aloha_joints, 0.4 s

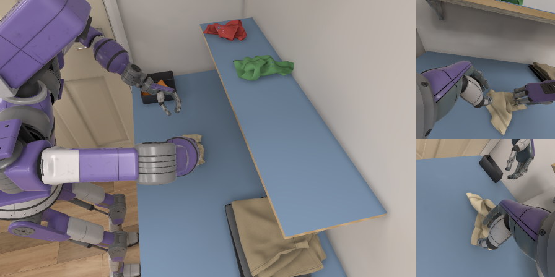R joints 114 13 -139 89 -15 0 88, 472 45 795, 21 5 -98, 2 100 5, 37, tips 15 21 124, 21 73 126, 4 73 125, -13 74 122. L joints 99 83 -113 124 5 -19 128, 436 223 907, 16 -65 -74, -97 -24 0, 21, tips 15 -29 125, 21 -65 125, 4 -65 126, -13 -66 122. Torso joints 453. Base. Camera 416 -625 1700, 13 64 -76, 97 -23 -3
[1.727, 1.454, -1.970, 2.172, 0.082, -0.330, 2.234, 0.22, 0.015, -0.029, 0.125, 0.021, -0.065, 0.125, 0.004, -0.065, 0.126, -0.013, -0.066, 0.122, 1.985, 0.236, -2.418, 1.554, -0.257, -0.003, 1.538, 0.39, 0.015, 0.021, 0.124, 0.021, 0.073, 0.126, 0.004, 0.073, 0.125, -0.013, 0.074, 0.122, 0.453, 0.000, 0.000, 0.000]

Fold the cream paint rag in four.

[1.727, 1.453, -1.970, 2.173, 0.082, -0.330, 2.234, 0.22, 0.015, -0.029, 0.125, 0.021, -0.065, 0.125, 0.004, -0.065, 0.126, -0.013, -0.066, 0.122, 1.943, 0.215, -2.416, 1.505, -0.259, 0.001, 1.528, 0.39, 0.015, 0.021, 0.124, 0.021, 0.073, 0.126, 0.004, 0.073, 0.125, -0.013, 0.074, 0.122, 0.453, 0.000, 0.000, 0.000]
